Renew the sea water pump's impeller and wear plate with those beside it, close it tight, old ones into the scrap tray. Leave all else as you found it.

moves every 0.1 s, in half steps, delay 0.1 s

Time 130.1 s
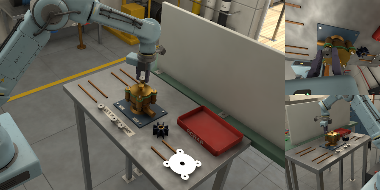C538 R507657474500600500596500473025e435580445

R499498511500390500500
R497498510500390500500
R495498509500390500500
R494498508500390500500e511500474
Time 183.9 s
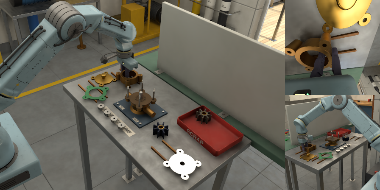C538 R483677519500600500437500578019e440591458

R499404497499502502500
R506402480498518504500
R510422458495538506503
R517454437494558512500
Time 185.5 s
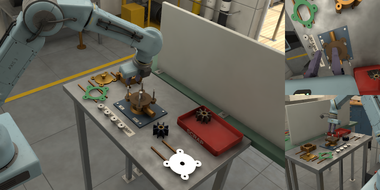C538 R499653465484592535590500543030e434573424

R530508423516572504500
R524536440513556502500
R517568457509540500503
R511570479504522500500
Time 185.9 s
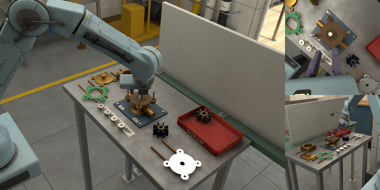C538 R504658450502587549600500495030e434572418

R504552493
R499528502
hold
hold
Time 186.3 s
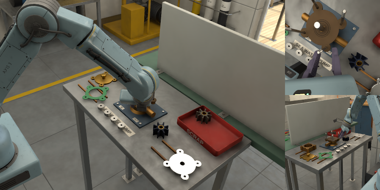C538 R505668448505587550599500489033e438575418

R500498500
hold
hold
hold
R501512507
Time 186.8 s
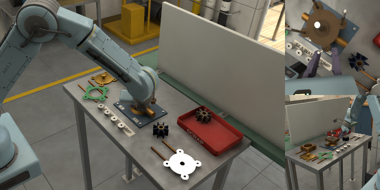C538 R505668448505587550599500489033e437574418

R502522514500500500494
R499520515
R496510512
R498506513
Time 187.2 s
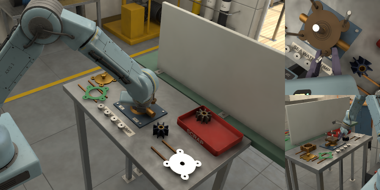C538 R505671451505587550599500490027e439576419

R499502511
R499500511500500500485
hold
hold
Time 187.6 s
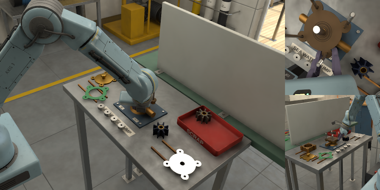C538 R504672451505587549599500490025e439576420

hold
hold
hold
R500498504
R500498500500500500500
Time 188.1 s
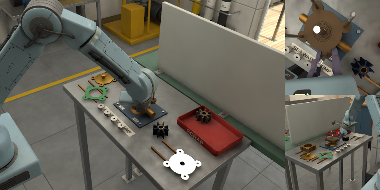C538 R504672451505587549599500490024e439576420

hold
R500498500
hold
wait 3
R500494500
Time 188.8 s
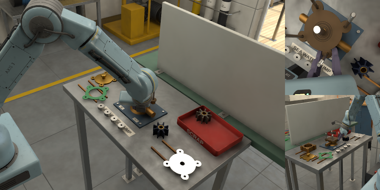C538 R504672451505587548599500490024e439576420

R500490500503500499500
R500488500504500500500
R500488500
R500486500
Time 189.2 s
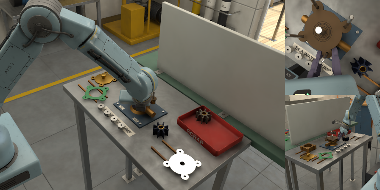C538 R504670451505587550599500490024e438575419

R500486500
R500488500
R500488500
R500488500
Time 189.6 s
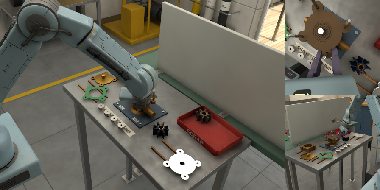C538 R504667451505587550599500490024e437574420

R500488500
R500488500
R500486500
R500486500
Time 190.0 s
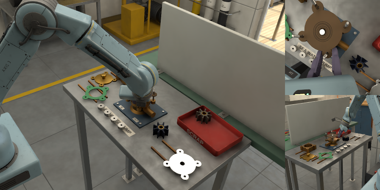C538 R504665451505587550599500490024e436573420

R500488500503500499500
R500488500
R498488499
R498488499
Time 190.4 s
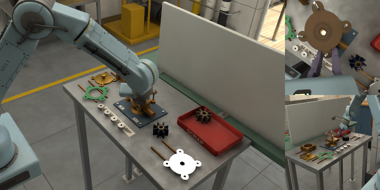C538 R504662451505586550599500490024e434572419

R500488500
R500488500
R500488500
R501488498
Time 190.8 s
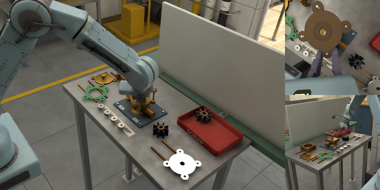C538 R504660451505586550599500490024e433572419

R501488498
R500488500
R500488500
R500492500
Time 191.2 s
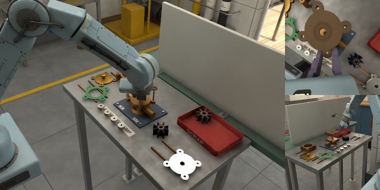C538 R504657451505586550599500490024e432571419

hold
hold
R505480498500506500500
R516464495500518500500
